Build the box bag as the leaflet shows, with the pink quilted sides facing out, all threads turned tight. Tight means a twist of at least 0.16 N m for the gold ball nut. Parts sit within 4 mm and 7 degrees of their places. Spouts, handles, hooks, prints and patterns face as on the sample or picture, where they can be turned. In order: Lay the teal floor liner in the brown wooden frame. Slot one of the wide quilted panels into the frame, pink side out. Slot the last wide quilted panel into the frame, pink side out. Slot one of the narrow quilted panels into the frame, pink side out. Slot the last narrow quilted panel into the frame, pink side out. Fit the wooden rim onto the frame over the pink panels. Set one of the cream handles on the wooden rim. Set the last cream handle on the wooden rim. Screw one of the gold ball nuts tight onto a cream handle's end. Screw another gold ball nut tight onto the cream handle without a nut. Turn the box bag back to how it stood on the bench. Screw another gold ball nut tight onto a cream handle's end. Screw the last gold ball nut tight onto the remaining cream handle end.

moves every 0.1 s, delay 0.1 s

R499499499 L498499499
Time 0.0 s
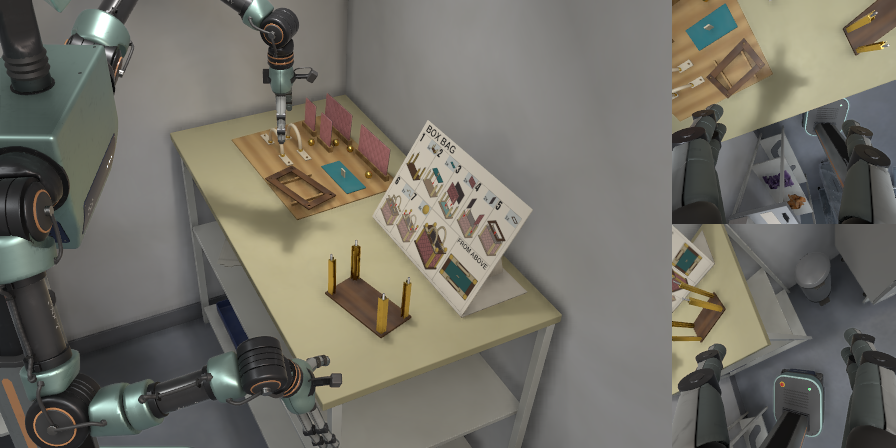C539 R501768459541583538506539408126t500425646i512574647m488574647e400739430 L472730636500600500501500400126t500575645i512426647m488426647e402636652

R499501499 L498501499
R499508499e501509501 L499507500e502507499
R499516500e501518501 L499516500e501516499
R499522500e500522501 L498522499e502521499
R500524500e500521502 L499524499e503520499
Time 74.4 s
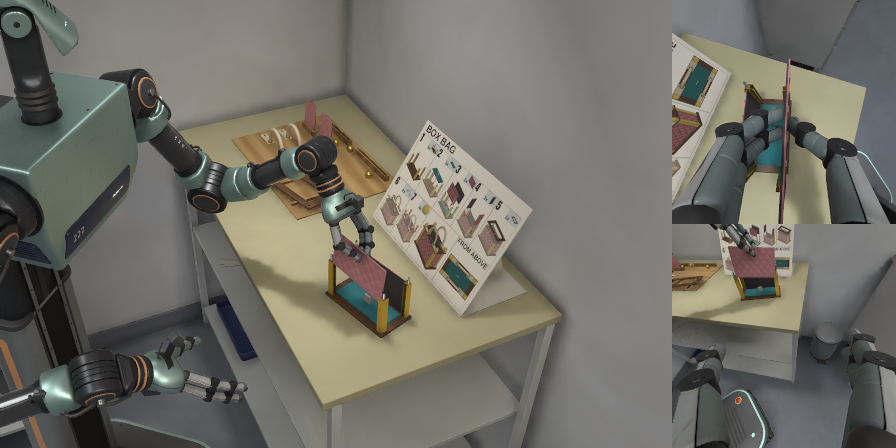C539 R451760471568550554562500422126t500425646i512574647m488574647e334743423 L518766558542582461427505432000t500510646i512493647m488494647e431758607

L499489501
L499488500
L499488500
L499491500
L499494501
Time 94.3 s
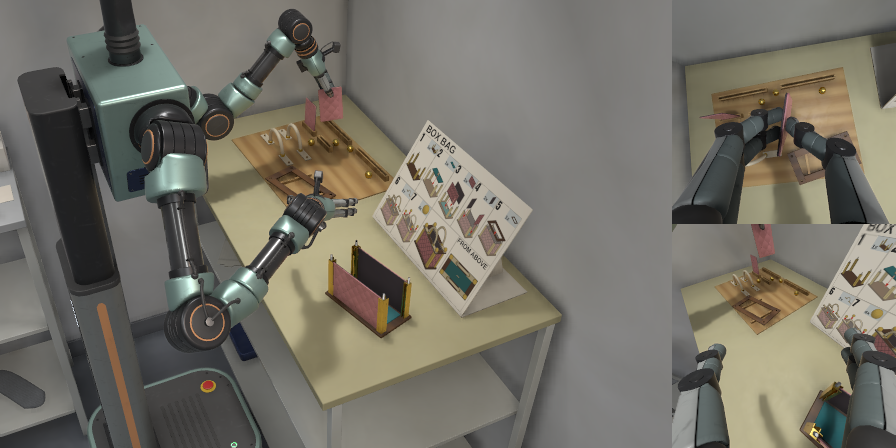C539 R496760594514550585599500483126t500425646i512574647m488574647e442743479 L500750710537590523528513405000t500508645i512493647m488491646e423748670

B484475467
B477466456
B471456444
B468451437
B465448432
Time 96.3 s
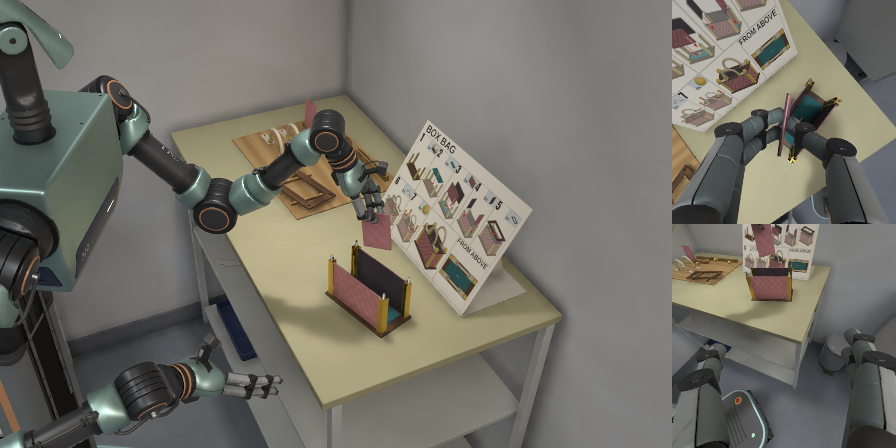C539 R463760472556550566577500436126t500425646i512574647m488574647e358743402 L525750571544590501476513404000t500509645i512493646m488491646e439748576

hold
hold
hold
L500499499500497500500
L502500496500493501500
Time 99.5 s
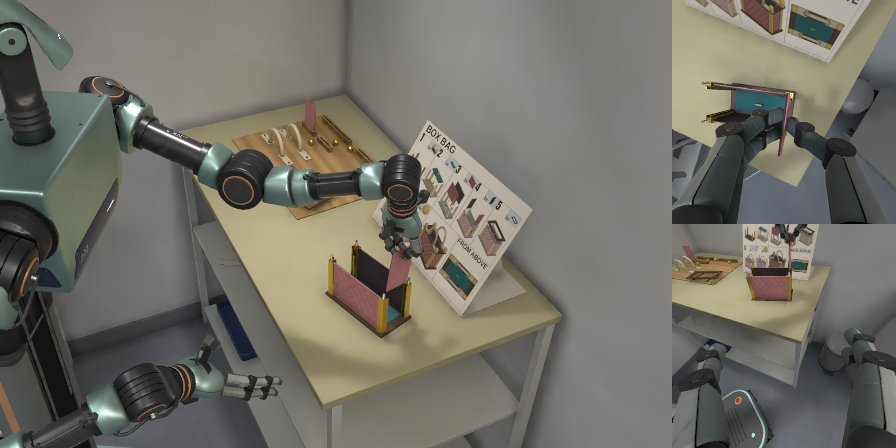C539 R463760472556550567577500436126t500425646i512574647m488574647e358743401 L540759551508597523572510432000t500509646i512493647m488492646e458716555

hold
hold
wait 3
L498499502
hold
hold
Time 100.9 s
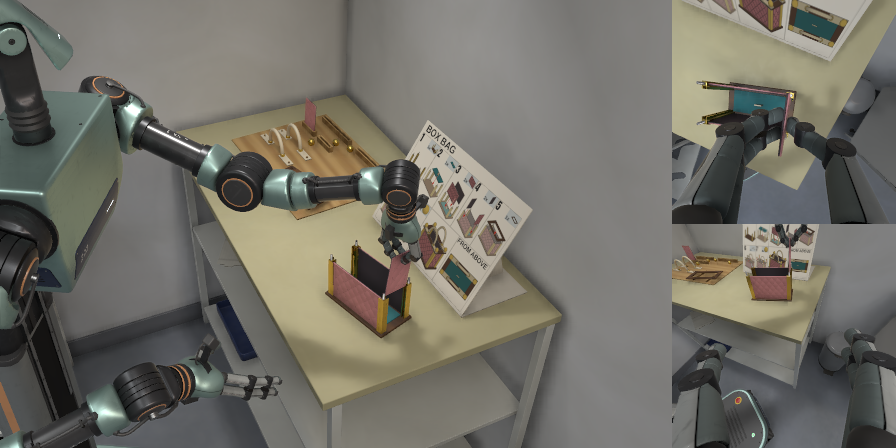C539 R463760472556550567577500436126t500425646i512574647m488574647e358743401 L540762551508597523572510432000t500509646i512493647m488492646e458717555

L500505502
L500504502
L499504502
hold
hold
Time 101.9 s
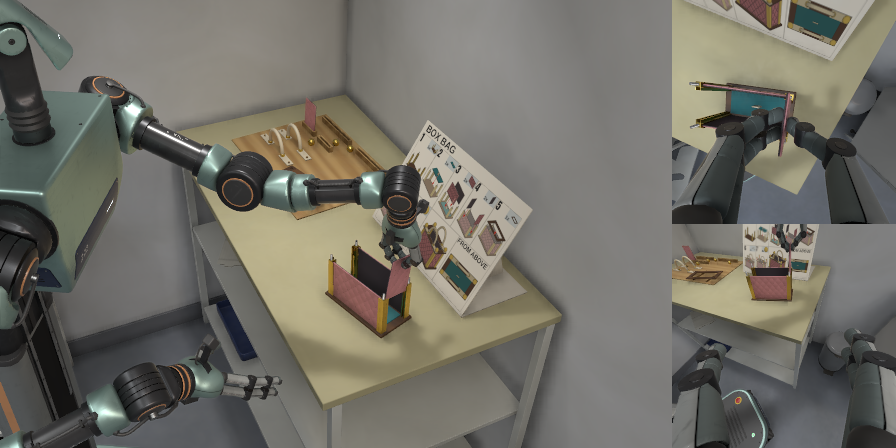C539 R463760472556550567577500436126t500425646i512574647m488574647e358743401 L540766551509597524573510432000t500509646i512493647m488492646e457718555

L493509496505500494500
L492511496505500494500
L494516497504500496500
L497522499502500497500t500491496i500507496m500506498
L498529501
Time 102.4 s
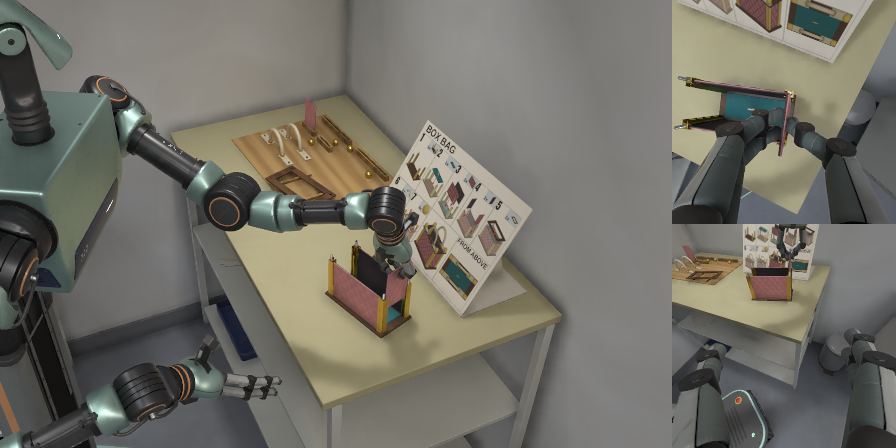C539 R463760472556550567577500436126t500425646i512574647m488574647e358743401 L538773549517593531573509433000t500509646i512493647m488492646e451728551

L498533501500500500500
L499528501
L499519501
L499512501
L498509501
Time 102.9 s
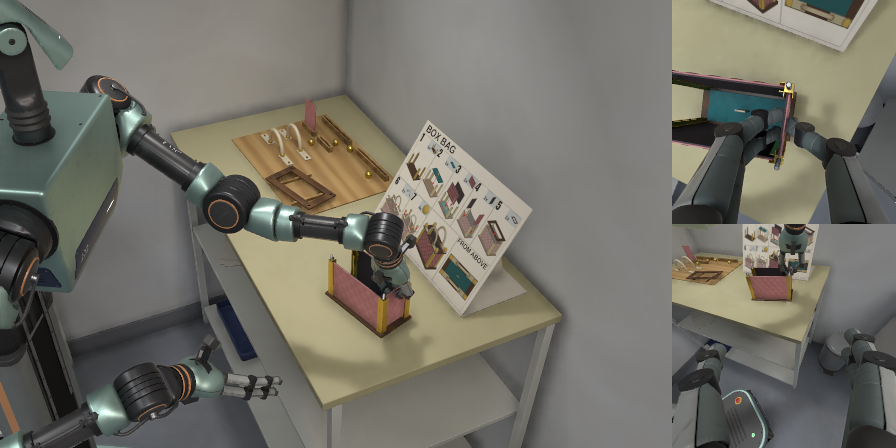C539 R463760472556550567577500436126t500425646i512574647m488574647e358743401 L538786549517593532573509433000t500509646i512493646m488492646e451729552

hold
L498501502
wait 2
Lt500494497i500505498m500505498
Lt500498499i500502499m500502499
Lt500501500i500499500m500499500
Lt500502500i500498500m500498500
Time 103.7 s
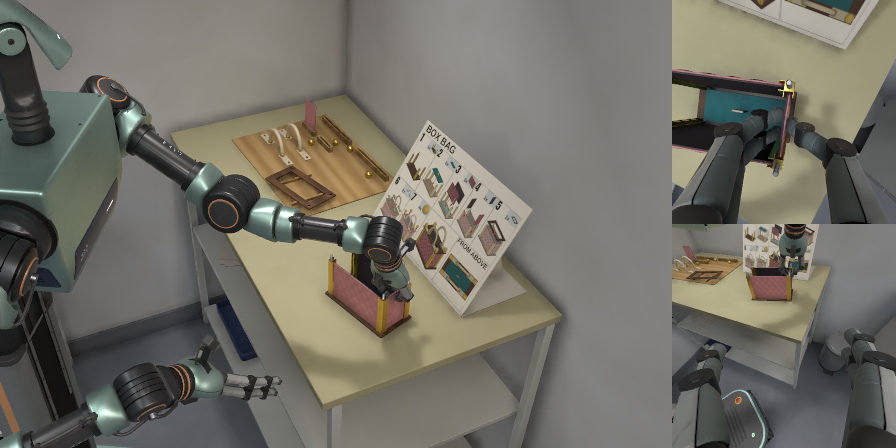C539 R463760472556550567577500436126t500425646i512574647m488574647e358743402 L538788549517593531573509433000t500509645i512493646m488491646e451729552

Lt500503500i500497500m500496500
Lt500504500i500496500m500496500
Lt500508500i500491500m500493500
hold
hold
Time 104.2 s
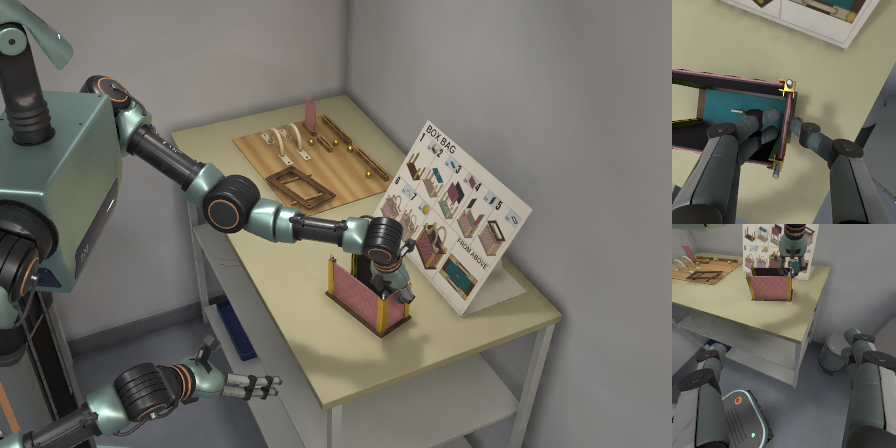C539 R463760472556550567577500436126t500425646i512574647m488574647e358743401 L538788549517593531573509433013t500516646i512486646m488485646e451729552

hold
L499498501
L499494501m500499500
L499488501
L498480501
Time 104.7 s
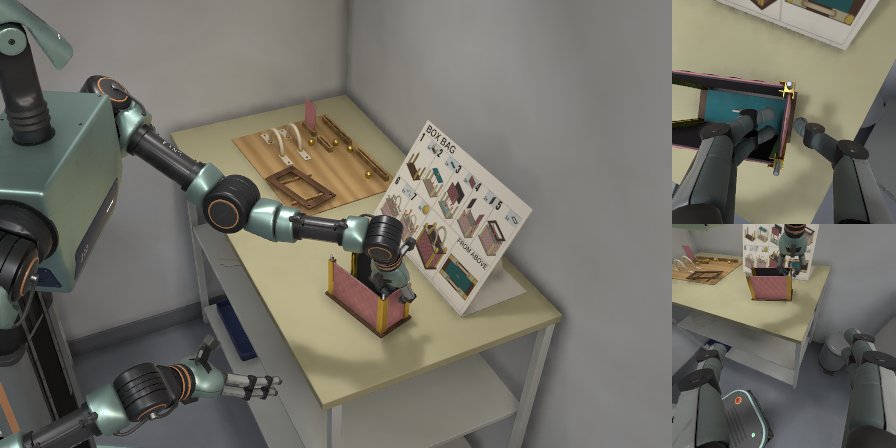C539 R463760472556550567577500436126t500425646i512574647m488574647e358743401 L538787549517593531573509433020t500519646i512482646m488482646e451729552

L498475501
L499478501
L499484501
hold
L499497501
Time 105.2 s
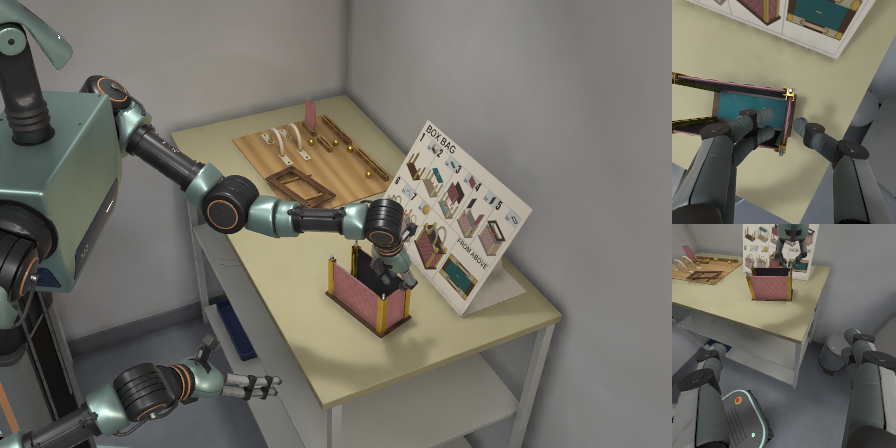C539 R463760472556550567577500436126t500425646i512574647m488574647e358743401 L538777549517593531573509433020t500519646i512482646m488482646e451729552

hold
hold
L497496506500499499500t500501500i500499500m500499500
L495492514500497498500
L492488527499495497500
L491485538499493496500
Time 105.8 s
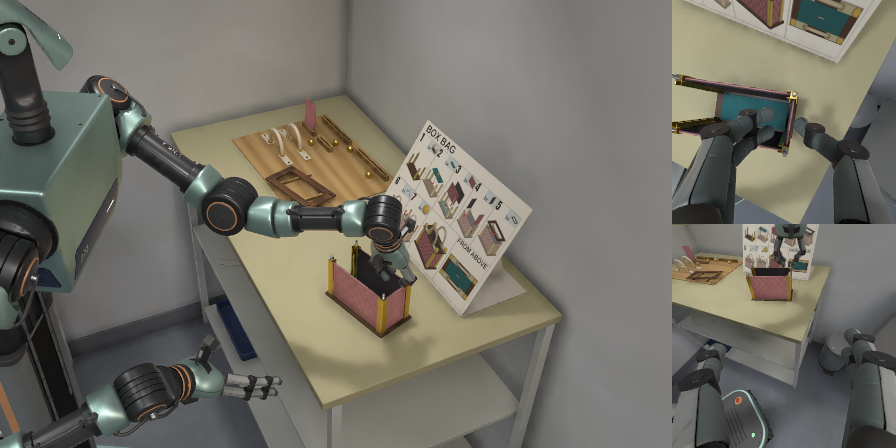C539 R463760472556550567577501436126t500425646i512574647m488574647e358743401 L537776551518593532575508434021t500520646i512482646m488481646e450731552

L490485548500493495500
L490486553501494495500
L489489555501494496500
L487491553501494497500
L485491553501494497500
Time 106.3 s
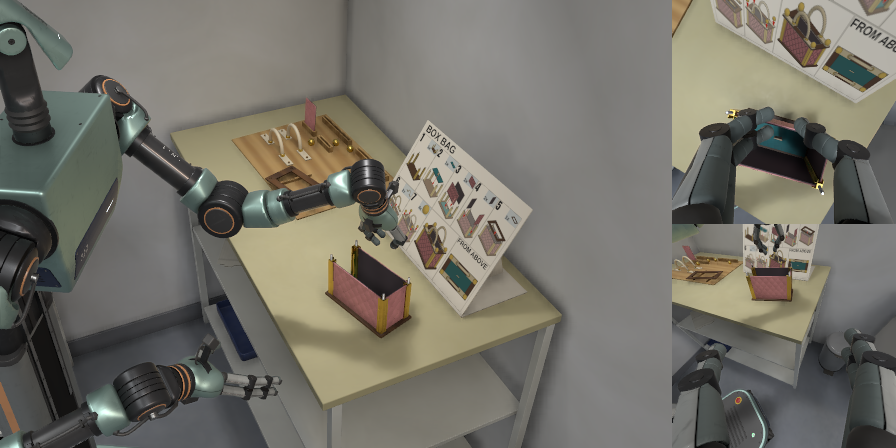C539 R463760472555550567577500436126t500425646i512574647m488574647e358743401 L532769576522592534582501443022t500520646i512481646m488481646e445741565

L484491552501493497500
L485492550501493497500
L487493543502494498500
L491495532502495499500
L495496520501497499500
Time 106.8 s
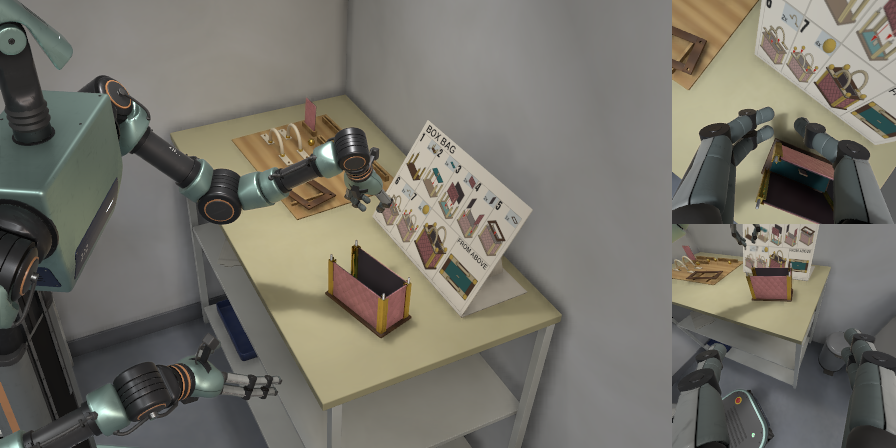C539 R463760472556550567577500436126t500425646i512574647m488574647e358743402 L524764604522589539589498454022t500520646i512481646m488481646e440747586

L498498508
L498499502
hold
L499499500
B501500501
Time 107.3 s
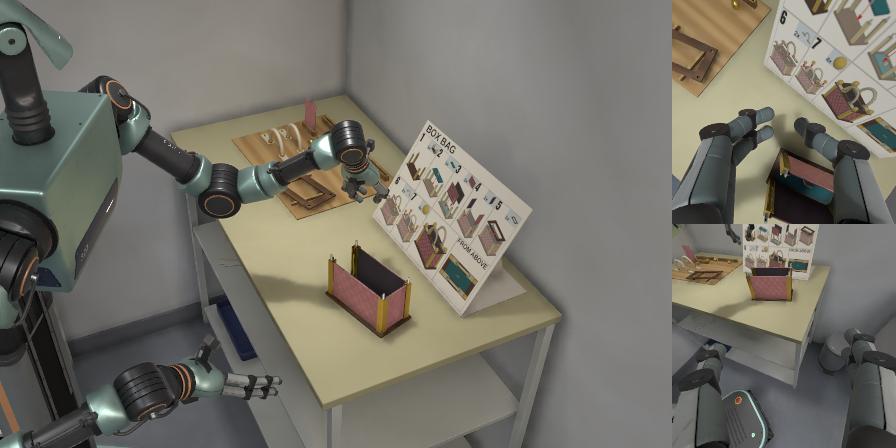C539 R463760472556550567577500436126t500425646i512574647m488574647e358743402 L524764608522589539589497455022t500520646i512481646m488481646e439747588

B505504508
B514512522
B524522539
B532529552
B537535561
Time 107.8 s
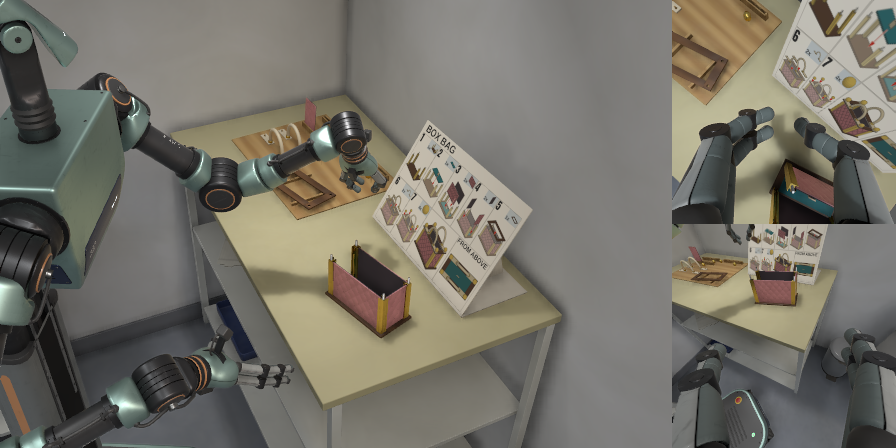C539 R473760485550549571582500442126t500425646i512574647m488574647e380743410 L522763625519589542593497463022t500520646i512481646m488481646e441747603

B541538567
B542540570
B540538568
B536535563
B530528553
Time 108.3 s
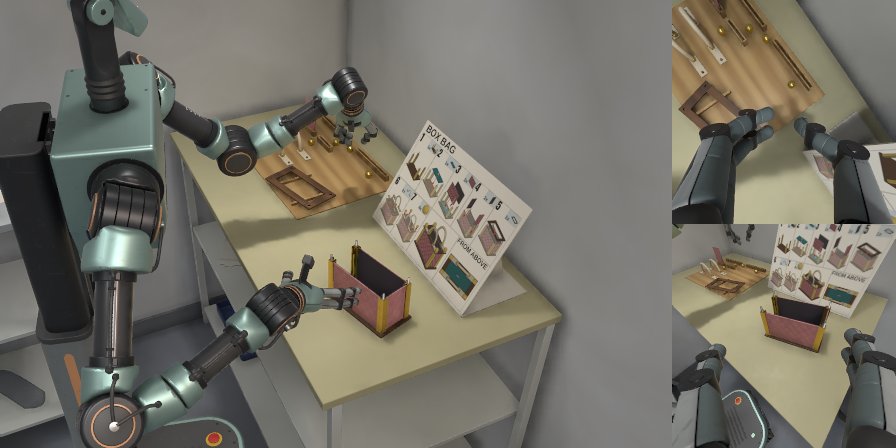C539 R501760535531550581593501464126t500425646i512574647m488574647e429742436 L514764683508589545599498487022t500520646i512481646m488481646e440747639

B522520538
B513512523
hold
hold
hold
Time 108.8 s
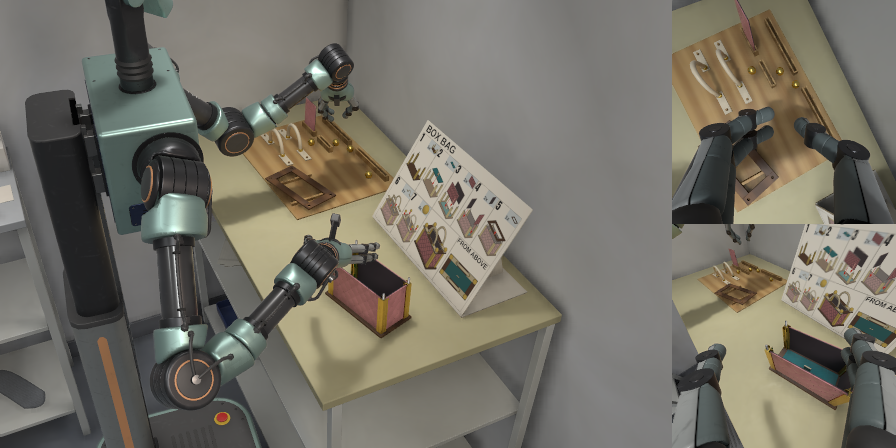C539 R507760557522550583597500474126t500425646i512574647m488574647e442742447 L505765705504589545600497497022t500520646i512481646m488481646e437747650

hold
hold
hold
hold
hold
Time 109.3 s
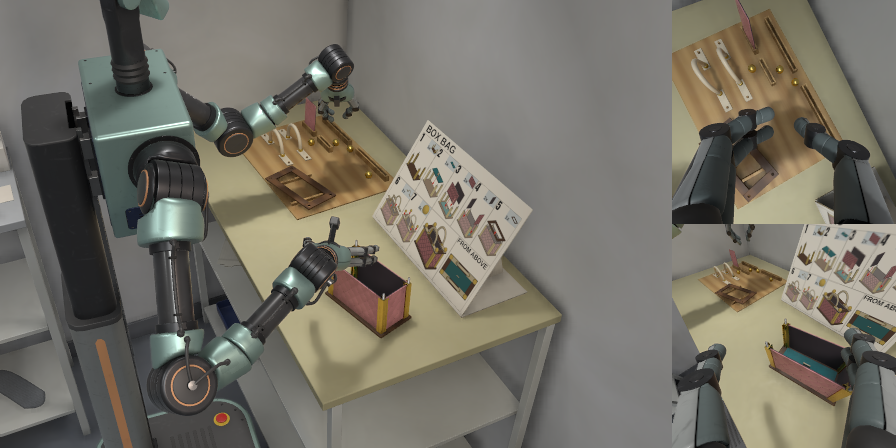C539 R507760555523550584596501474126t500425646i512574647m488574647e441743447 L506764703504589545600498497022t500520646i512481646m488481646e437747650

hold
hold
L497501506500499500500
L495503514500497499500
L490506527501494498500
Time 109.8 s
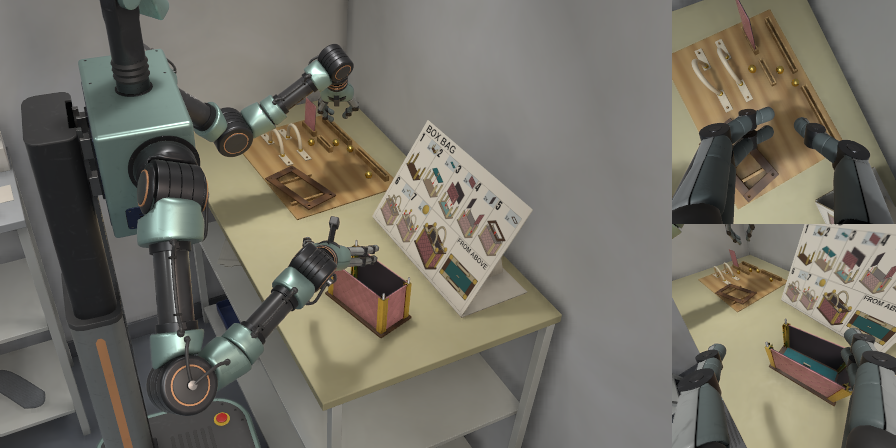C539 R507760555523550584596500474126t500425646i512574647m488574647e441743447 L505764704503589545600498497022t500520646i512481646m488481646e437747650

L486509538502492498500
L483511545502490498500
L481512548502489497500
L480512550502489497500
L481512551502489497500
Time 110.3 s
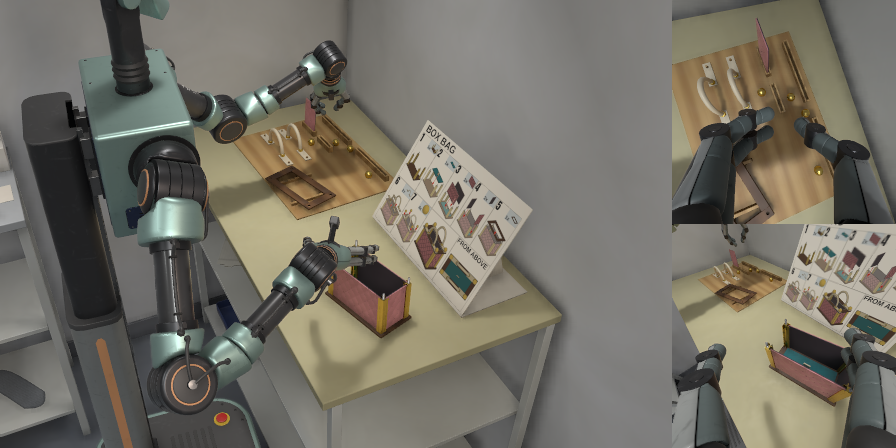C539 R507760555523550584596500474126t500425646i512574647m488574647e441743447 L497770727499588548599493515022t500520646i512481646m488481646e430742664

L482511549502489497500
L481512548502489497500
L481511546503490497500
L483509539503492497500
L487506528502494498500
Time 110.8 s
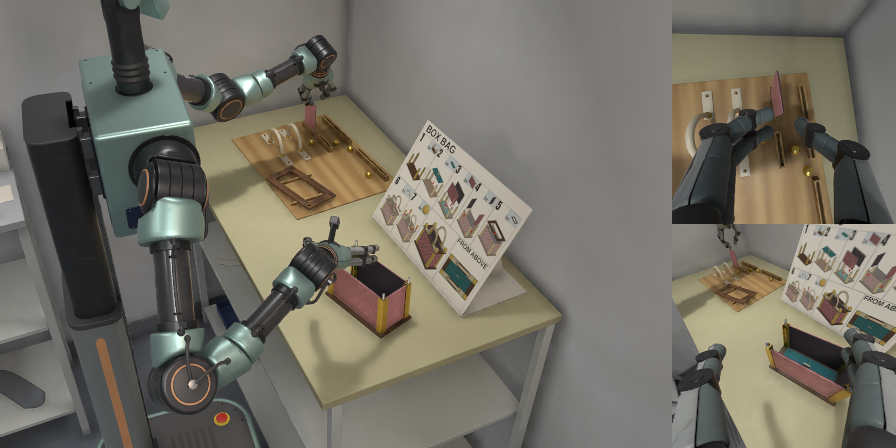C539 R507760555523550584596500474126t500425646i512574647m488574647e441743447 L488777751493586550594488532022t500520646i512481646m488481646e430733672

L491503518501496499500
L496500507501498499500
hold
hold
hold
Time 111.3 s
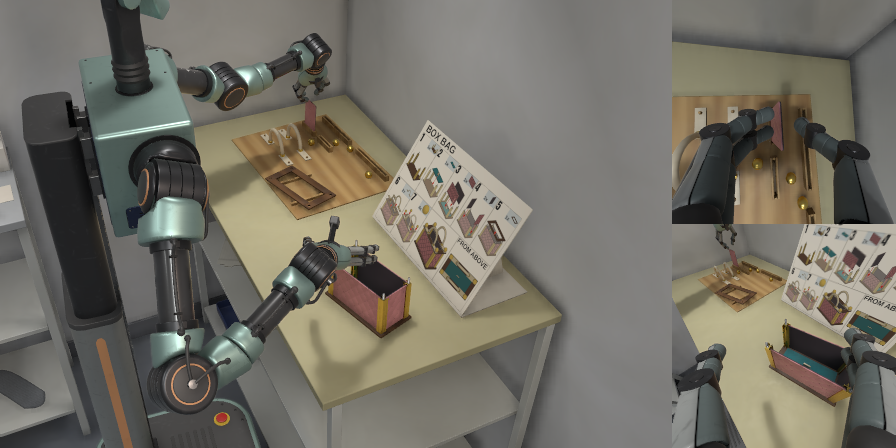C539 R507760555523550584596500474126t500425646i512574647m488574647e441743447 L484779760492586551591485539022t500520646i512481646m488481646e432728675

hold
L500499498
hold
L500499498
hold
hold
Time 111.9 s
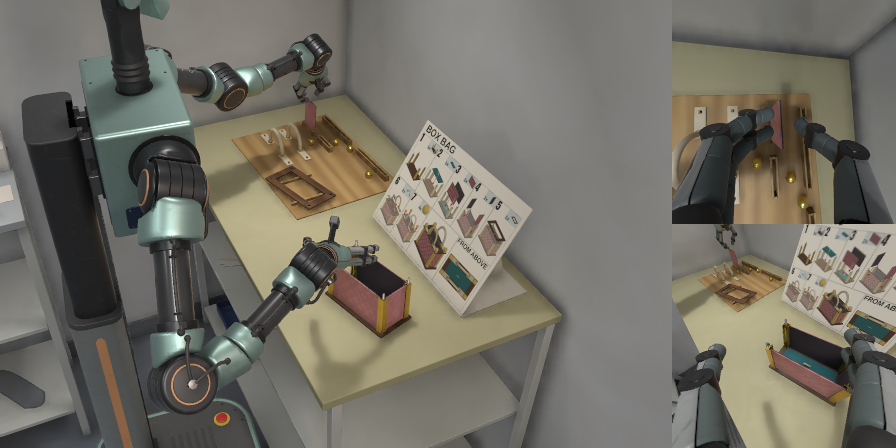C539 R507760555523550584596500474126t500425646i512574647m488574647e441743447 L485779760492585551591485538022t500520646i512481646m488481646e432729675

hold
L499504499500501500500
L500510499500501501500
L499515499
L499516499
L498515499
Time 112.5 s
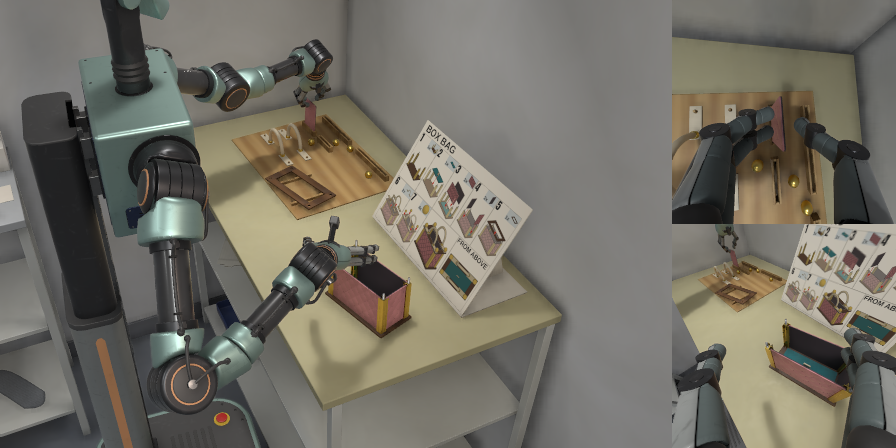C539 R507760555523550584596500474126t500425646i512574647m488574647e441743447 L485784760492585551592486538022t500520646i512481646m488481646e433728674

L498511499
L498506498
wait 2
L499499499
hold
Lt500496500i500504500m500504500
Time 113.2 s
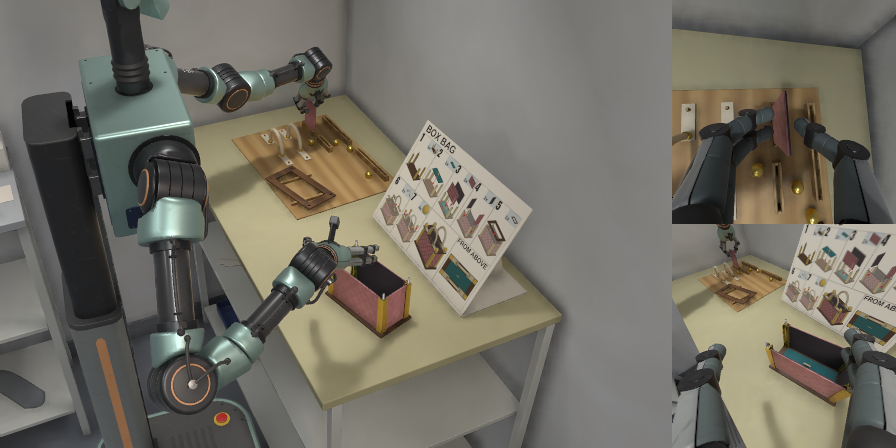C539 R507760555523550584596500474126t500425646i512574647m488574647e441743447 L485789760492585551592486538022t500520646i512481646m488481646e434728673

Lt500495500i500505500
Lt500495500m500504500
Lt500495500i500505500m500505500
Lt500495500i500505500
Lt500495500i500505500m500505500
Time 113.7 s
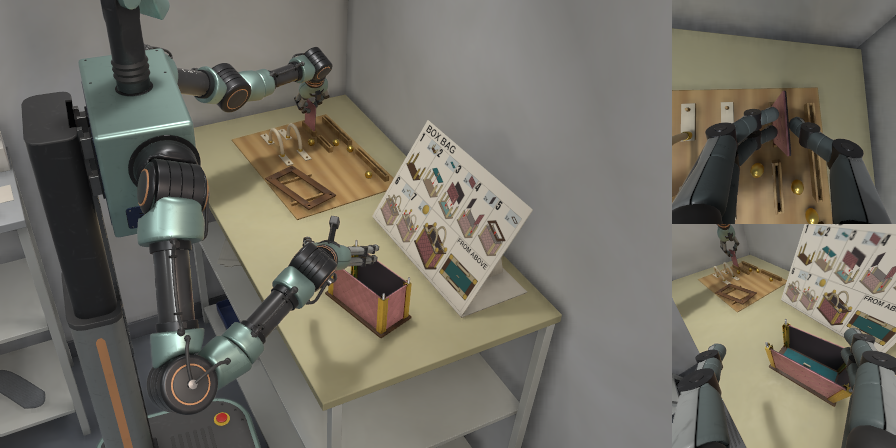C539 R507760555523550584596500474126t500425646i512574647m488574647e441743447 L485789760492585551592486538010t500514646i512487647m488486646e434728673

Lt500495500i500505500m500505500
Lt500495500i500505500m500505500
Lt500499500i500501500m500505500
Lt500497499i500502499m500501499
Lt500494497i500504498m500503498
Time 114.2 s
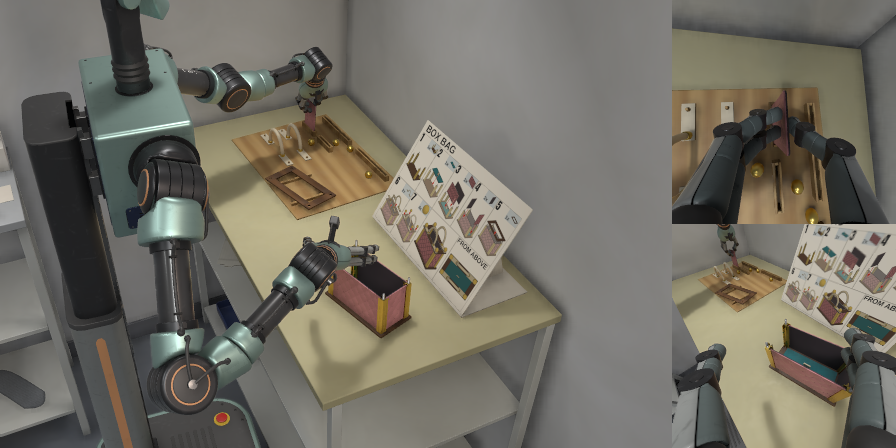C539 R507760555523550584596500474126t500425646i512574647m488574647e441743447 L485789760492585551592486538002t500510646i512491647m488491647e434728673

Lt500490495i500507497m500505497
Lm500506497
Li500508497
L499497499m500506498
L499493499
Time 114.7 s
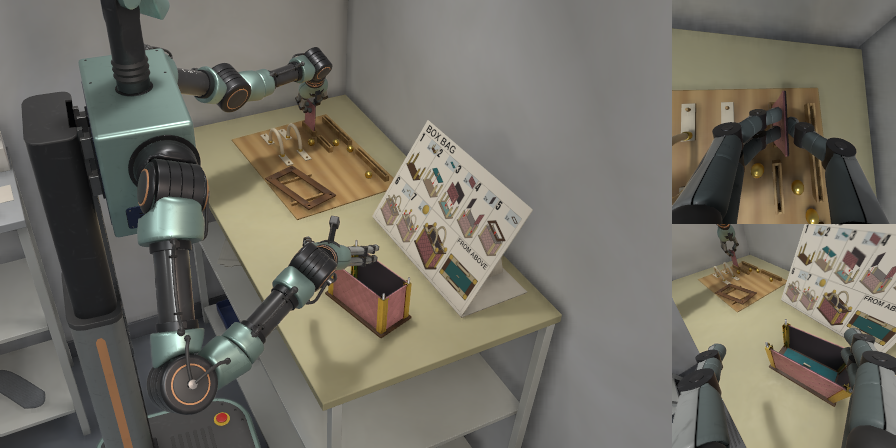C539 R507760555523550584596500474126t500425646i512574647m488574647e441743447 L485789760492585551592486538000t500508645i512491647m488491646e434728673

L499488500
L500480500
L500475500
L500477500
L500484500
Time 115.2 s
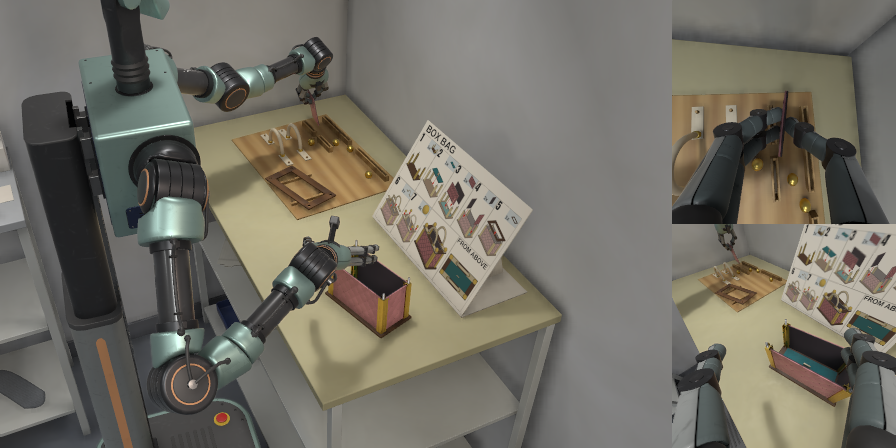C539 R507760555523550584596500474126t500425646i512574647m488574647e441743447 L485779760492585551592486538000t500508645i512492647m488491647e432728674

L500491500
hold
hold
hold
L497495494499502500500
L496491487499505501500
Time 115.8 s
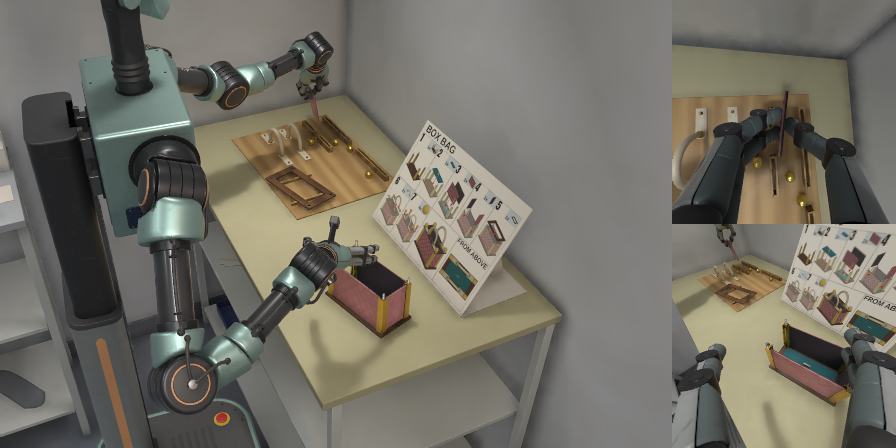C539 R507760555523550584596500474126t500425646i512574647m488574647e441743447 L485777760492586551592486537000t500508645i512492647m488491647e432729675

L493485479499509501500
L490479472498513502500
L486474465497517503500t500493497m500507497
L483473460496519504500
L480474456495521505500
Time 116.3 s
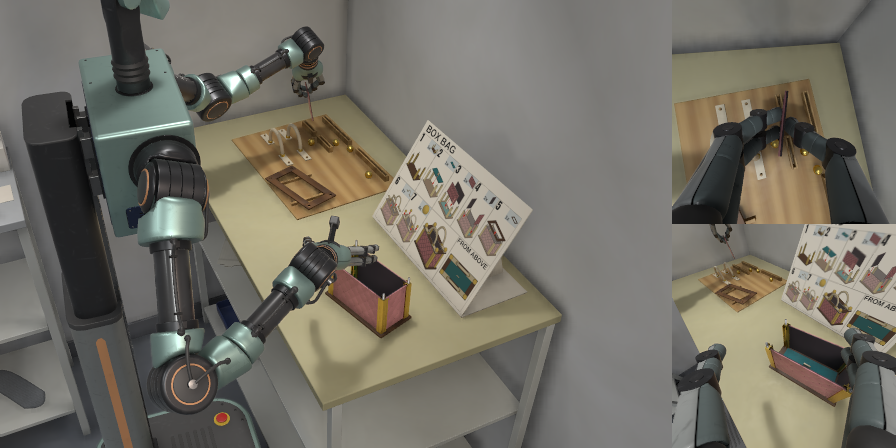C539 R507760555523550584596500474126t500425646i512574647m488574647e441743447 L482769748499587550598490520000t500508645i512492647m488491647e418737675

L478478456495520505500
L477481453495520506500
L478483452496519506500
L480483456497517505500
L482483460497515504500
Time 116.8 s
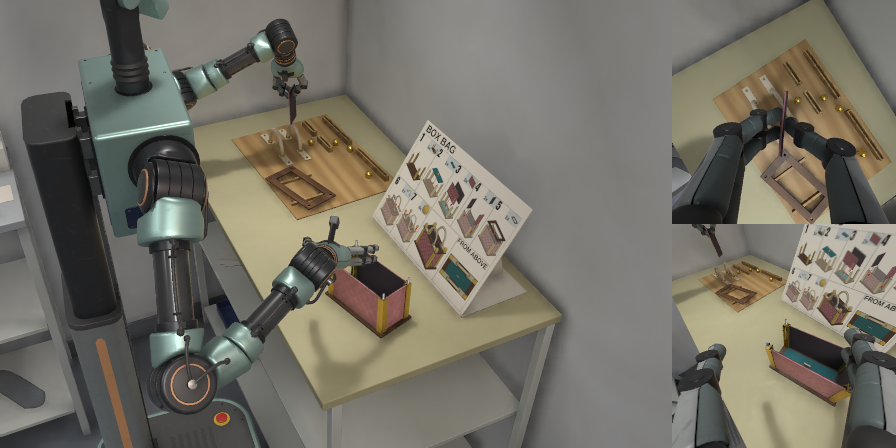C539 R507760555523550584596500474126t500425646i512574647m488574647e441743447 L470757721508591542598501480000t500508645i512492647m488491647e392735682

L487487470498510504500
L492491481498506503500
L496495490499503501500
hold
hold
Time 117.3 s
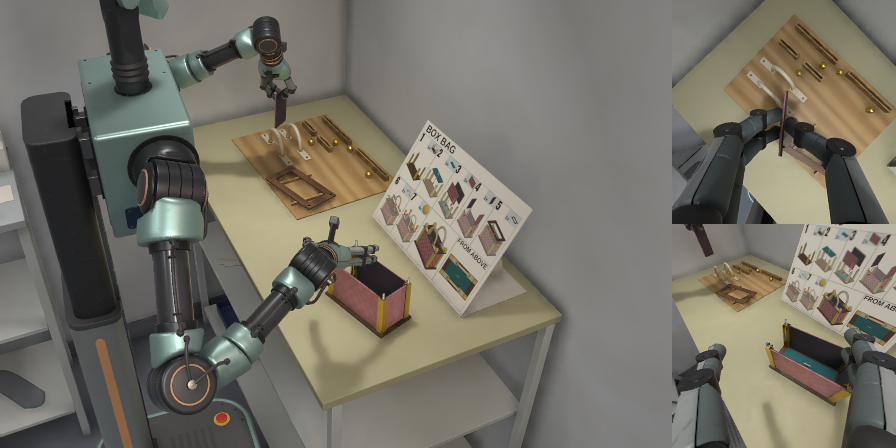C539 R507760555523550584596500474126t500425646i512574647m488574647e441743447 L465753709509592539594505466000t500508645i512492647m488491647e387731685

L499499500499500500500
hold
hold
hold
B499496497
B497488491
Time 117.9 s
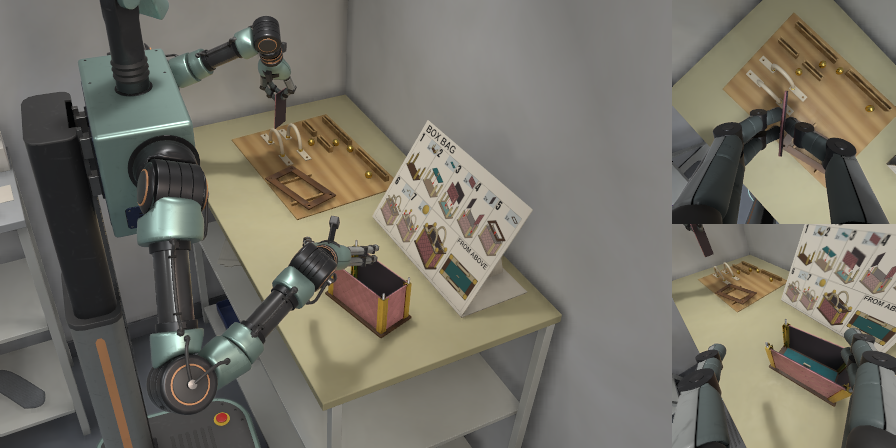C539 R507760555523550584596500474126t500425646i512574647m488574647e441743446 L465753709509592538594505466000t500508645i512492647m488491647e387731684

B493477483
L499496495501500500500 B490466476
B487457469
B484450463
B482444459
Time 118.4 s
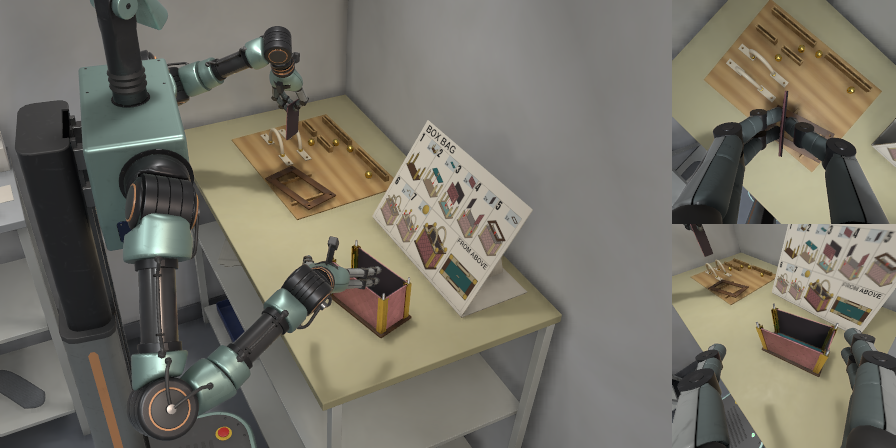C539 R507760529530550581594500466126t500425646i512574647m488574647e431742422 L479753686513592537591505458000t500508645i512492647m488491647e401730665

B481440456
B480438454
B479435452
B479436453
B480438454
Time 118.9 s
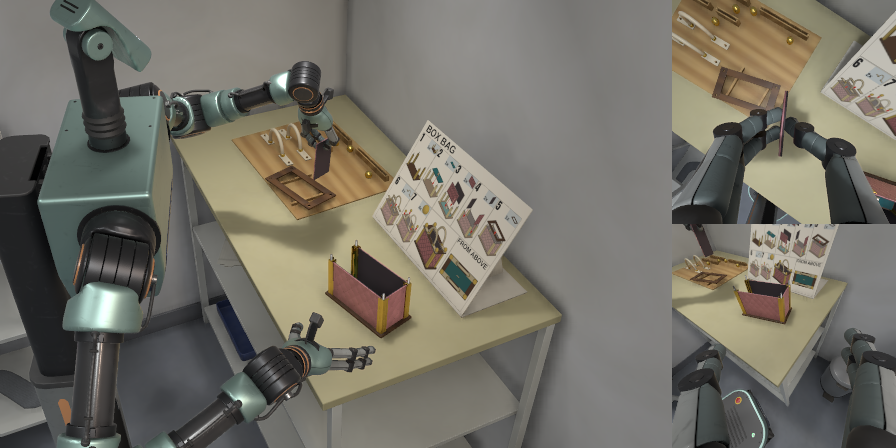C539 R502760481542550576588500452126t500425646i512574647m488574647e413743391 L498753641518592535583505445000t500508645i512492647m488491647e416730636

Lt500494498m500508497 B482443457
B483448460
B485455466
B488463473
B492473480
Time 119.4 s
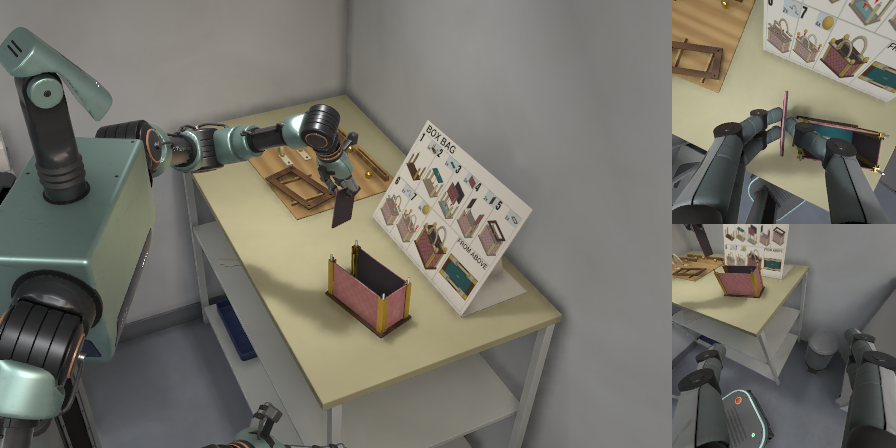C539 R489760434553550569579501439126t500425646i512574647m488574647e388743360 L510752592523592532574505433000t500508645i512492647m488492646e428730600

L500501503 B495483487
hold
hold
hold
hold
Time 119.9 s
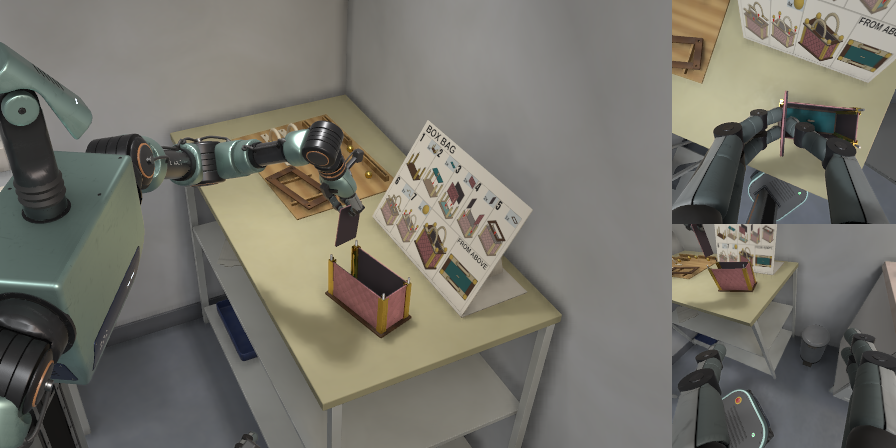C539 R485760422556550566577501436126t500425646i512574647m488574647e380743352 L512752580524592531571505430000t500508645i512492647m488492646e430731590

hold
hold
hold
hold
hold
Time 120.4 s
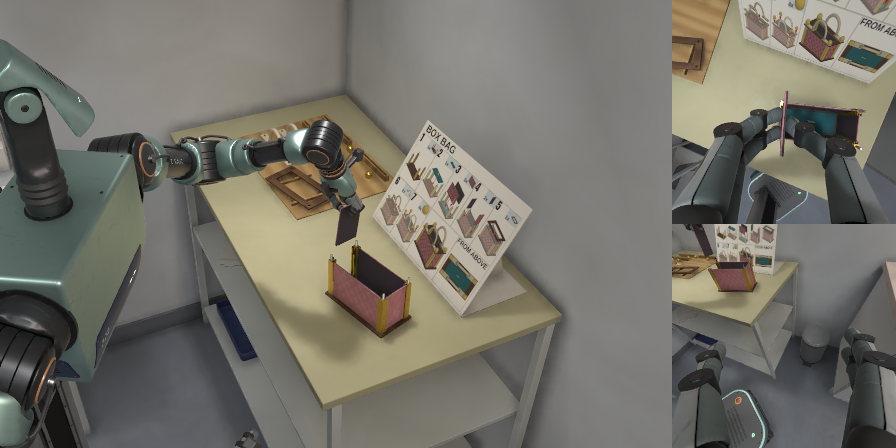C539 R485760422556550566576500436126t500425646i512574647m488574647e380743352 L512752580525592531571505430000t500508645i512492647m488492646e430730591

hold
L496504502500501499500
L493509504500503499500
L493512504
L496512502
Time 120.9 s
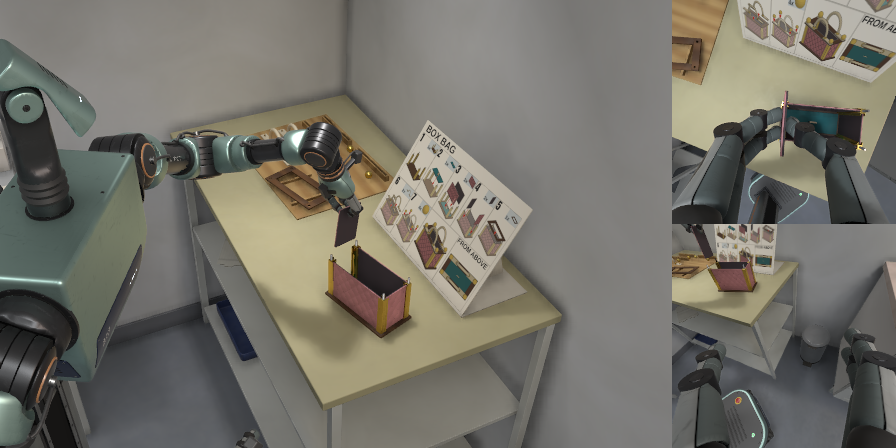C539 R485760422556550566577500436126t500425646i512574647m488574647e380743352 L510755581526592530569504428000t500508645i512492647m488492646e426726595

L498512501500501500500
L500510500
L499506500
hold
hold
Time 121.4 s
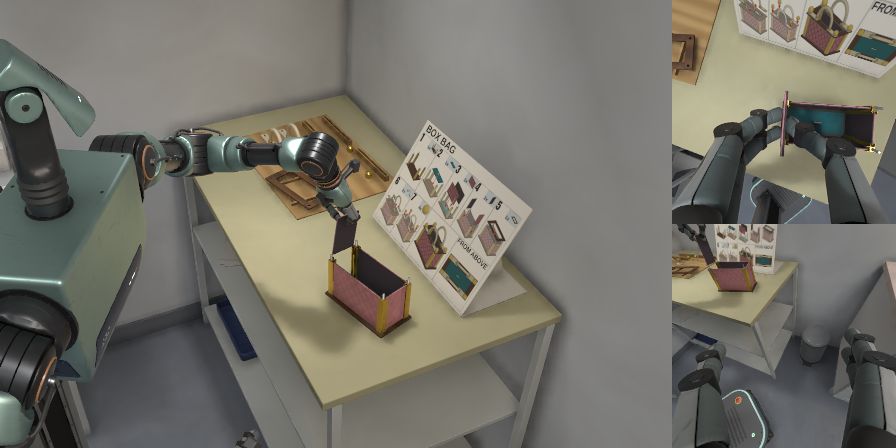C539 R485760422556550566577500436126t500425646i512574647m488574647e380743352 L510761582526592530568504427000t500508645i512492647m488492646e424727595

L499498500
hold
L500501500
L501503500
L501504500
L500504501
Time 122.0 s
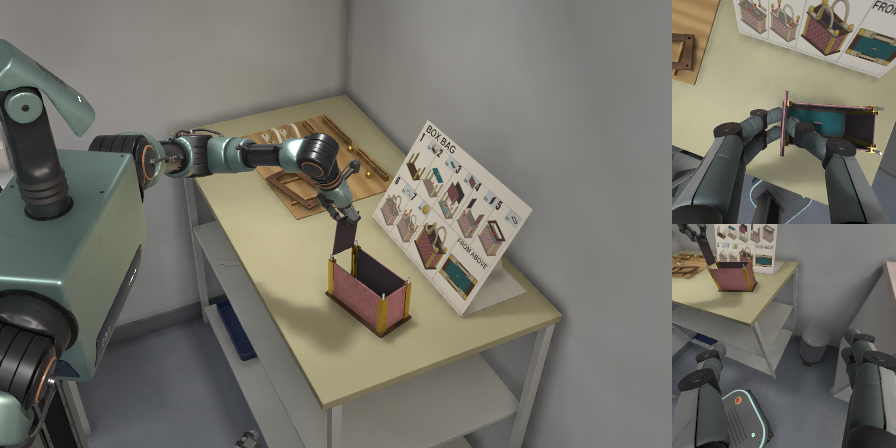C539 R485760422556550566577500436126t500425646i512574647m488574647e380743352 L511761582526592530568504427000t500508645i512492647m488492646e424728594

L500504501
L500504501
L500504501
L499504500
hold
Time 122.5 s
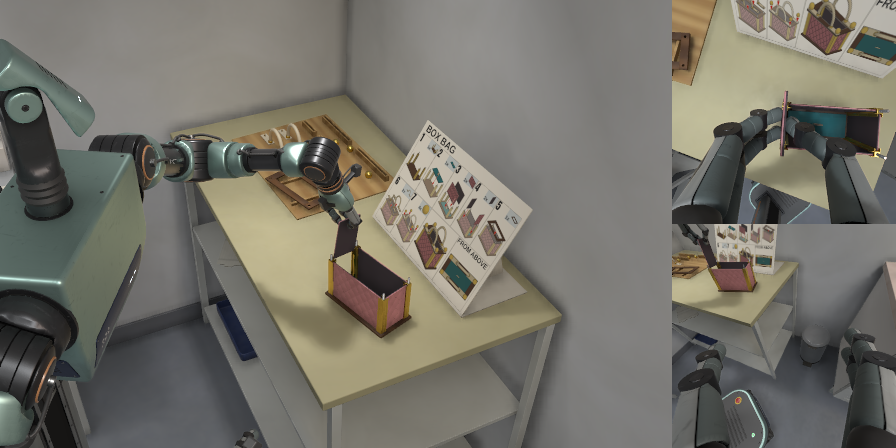C539 R485760422556550566577500436126t500425646i512574647m488574647e380743352 L511764583526592530568504427000t500508645i512492647m488492646e424731592

hold
L499499500
hold
L498500500501500499500
L497503499502500497500
L495507497504500496500
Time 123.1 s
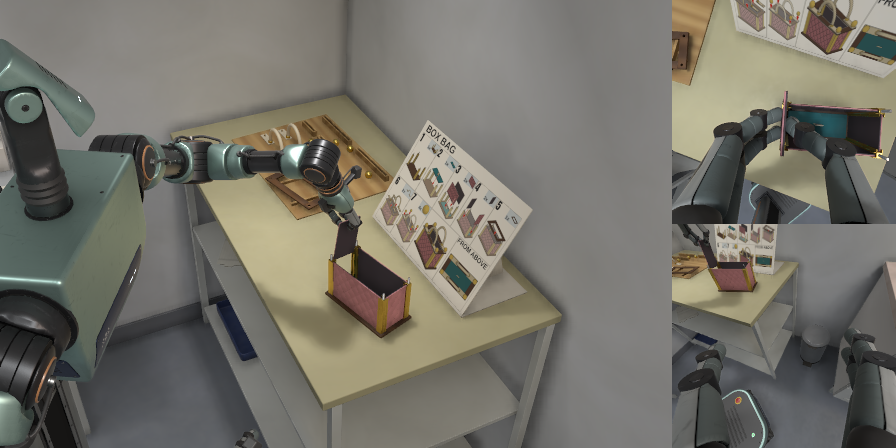C539 R485760422556550566577500436126t500425646i512574647m488574647e380743352 L511765582527591530568504427000t500508645i512492647m488492646e424731592

L493509495505500494500
L493512494506501493500
L495517496505501495500
L497522498
L498528500501500499500
